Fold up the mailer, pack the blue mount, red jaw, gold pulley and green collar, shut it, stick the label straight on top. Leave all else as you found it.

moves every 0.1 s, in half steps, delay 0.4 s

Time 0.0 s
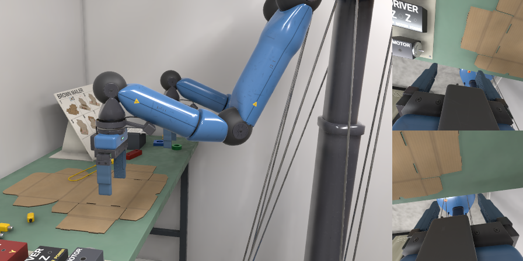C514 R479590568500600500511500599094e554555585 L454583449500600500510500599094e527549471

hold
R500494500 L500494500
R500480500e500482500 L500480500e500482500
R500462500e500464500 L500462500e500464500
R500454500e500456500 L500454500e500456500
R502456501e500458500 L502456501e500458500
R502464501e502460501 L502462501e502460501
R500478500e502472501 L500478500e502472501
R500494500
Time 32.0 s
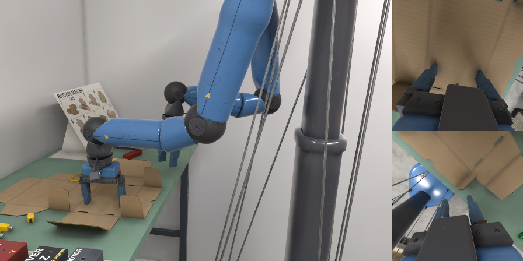C514 R481595526488599500423491563045e562544551 L438615491502599516599500489094e507542449

R492580498
R481556502
R474518504
R472486504
R475470502
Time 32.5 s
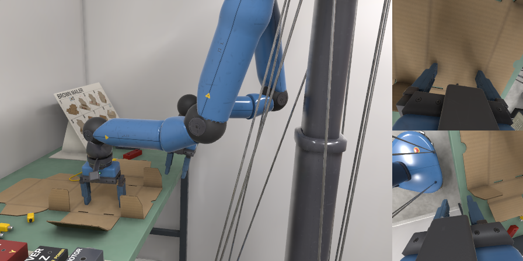C514 R487606524483598502403482514045e568542556 L438615491502599516599500489094e507542449

R469464503
R462464505
R458470504
R458476504
R470486503
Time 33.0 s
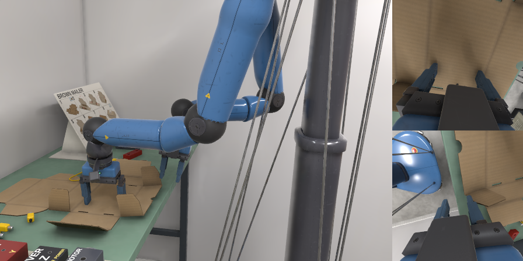C514 R482607524483599502402483514044e565543554 L438615491502599516599500489094e507542449

R487498501
R513516497
R531530491
R529532474
R511528455
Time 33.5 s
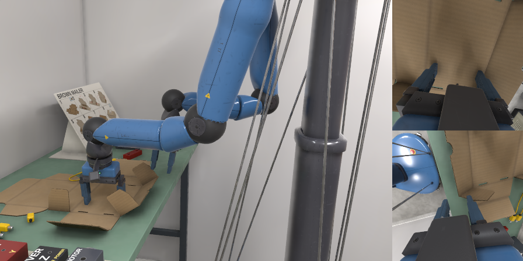C514 R475601525483599502402483514044e560544550 L438615491502599516599500490094e507542449

R480520444
R455516440
R447528455
R449542473
R459532490
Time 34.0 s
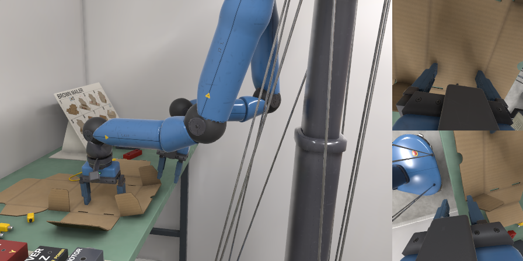C514 R481607518483598502403482514045e562544554 L438615491502599516599500490094e507542449

R471510501
R479490503 L502526499502502500500
R481478502
R477470503500500498500
R470468503501500496500
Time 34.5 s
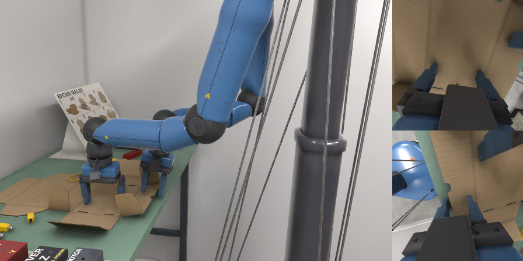C514 R469614509483598502403483514045e548546547 L438615491502599516599500490094e508542449

R464472504499500496500
R460476505497500493500
R453482505498500491500
R452490505498500489500
R453496505499502487500
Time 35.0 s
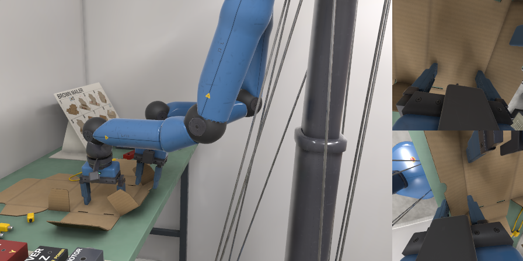C514 R465607510486599502402486514046e545546545 L438615491502599517599500490094e507542449

R459502507499502487467
R474508504500500492500
R489510502501500496500
R504510499500500498500
R513508497
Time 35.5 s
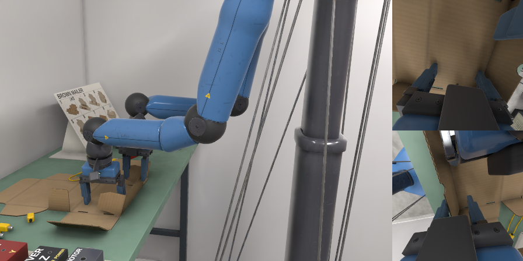C514 R455603512496600500401497514045e533544540 L438615491502599517599500490094e507542449

R515508497
R509508498
R502506499
hold
hold
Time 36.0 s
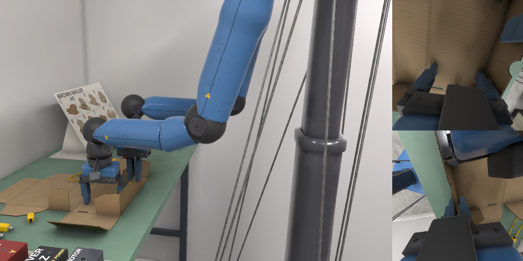C514 R456605511500600500401500514013e530544540 L438615491502599517599500490094e507542449

R496504501
R496504501500500500487
hold
hold
hold
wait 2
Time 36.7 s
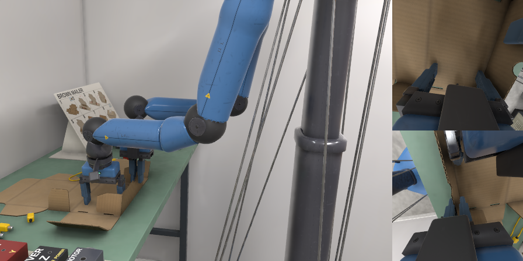C514 R458605511499600500401499514013e532544540 L438615491502599517599500490094e507542449

R498506500
R498512500
R498518500
hold
R498520500499502496500
hold
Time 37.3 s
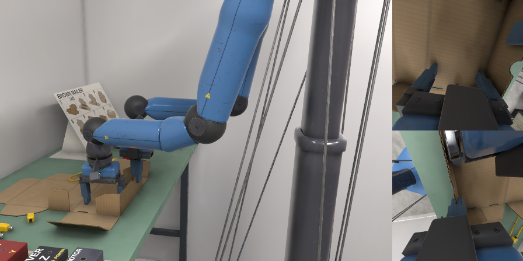C514 R458605511498600500401498514003e532544540 L438615491502599517599500490094e508542449

hold
L496486493498502501486
L487444485493504503500
L475410484493502504500
L472410481491502504500
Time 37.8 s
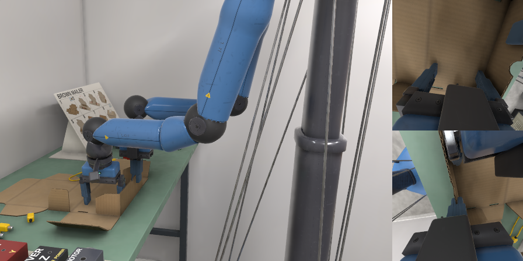C514 R457605511499600500401499514003e532544540 L438615491502599517599500490094e507542449

R502520500 L448436477489502502500
L418468472489500502500
L402492471489500502500
L402506473489500502500
L419528477492500500500
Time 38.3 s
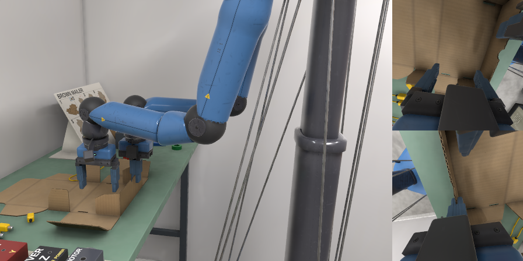C514 R457605511500600500401500514003e532544540 L434599487499599511599502488080e507542449

L444550483494502499500
L474554490497502497500
L495546495499500498500
L511528498
L519512498
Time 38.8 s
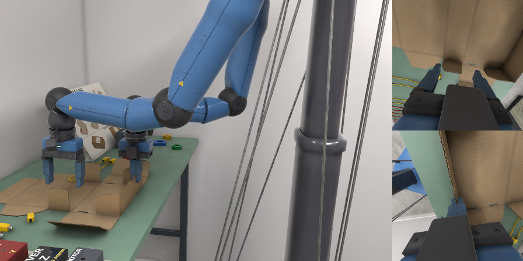C514 R457605511500600500401500514003e532544540 L411598480498600502599502487080e487534453

L519502498
L515496499
L517488498499500494500
L521480497498500489500
L530480497498500489500
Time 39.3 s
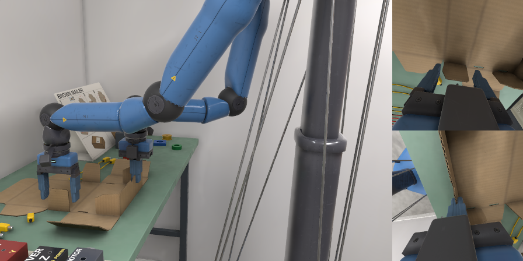C514 R457605511500600500401500514003e532544540 L410607479500600500599500486080e484532454

L536482496499500487500
L540484495497500485500
L541488493497500487500
L545496494498500489500
L547502493
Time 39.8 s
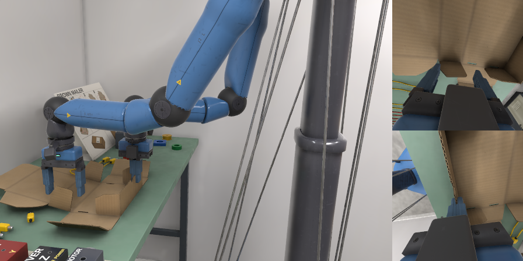C514 R457605511500600500401500513003e532544540 L414602478502600500599498487082e488534453

L547508493
L547514493
L543520494
L540524495
L534528494499500494500
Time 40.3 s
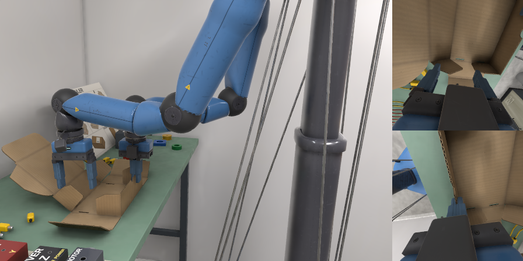C514 R457605511500600499401500513003e532544540 L424596477507600499599493487081e495538451

L526530494500500498500
L515536495501500504500
L507540497502500509500
L500536498501500504500
hold
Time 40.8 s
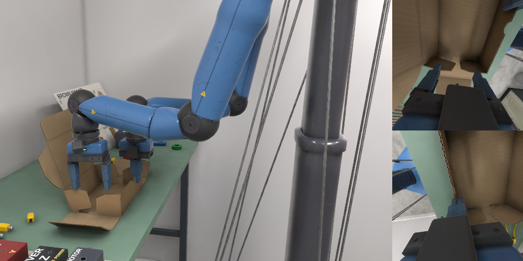C514 R457605511499600500401499513003e532544540 L434597476506600499599494487079e504541448

hold
hold
R498514500501504496525
R498510500
hold
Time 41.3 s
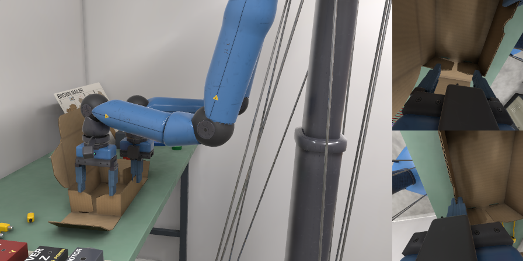C514 R458605511498600500401498513003e532544540 L437599475498600500599502487078e511543446

R498502500499504498500
R493464503487502503500
R489428510473500508500 L496530499499500496495
R486436540467498509500 L498530500
R483464572467498509500
R481482588469498509500 L500530498
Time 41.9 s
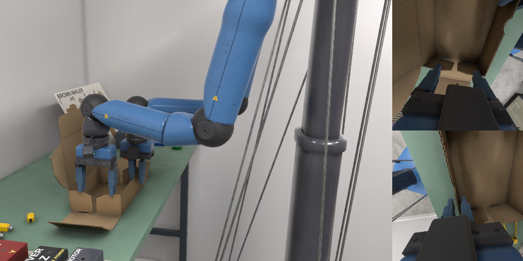C514 R458605511499600499401499514026e532544540 L437599475498600500599502487078e511543446

R480488592471498510500
R471496588471500510500
R456504582471500510500
R439514574473498508500
R425524564476498507500
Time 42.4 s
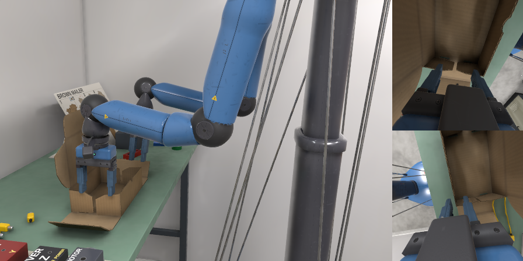C514 R456592525490595471401494513028e540545545 L437600475498600500599502487071e511543446

R419530555478498507500
R424536544480500508500
R440546510486500505500
R458552478
R474542471
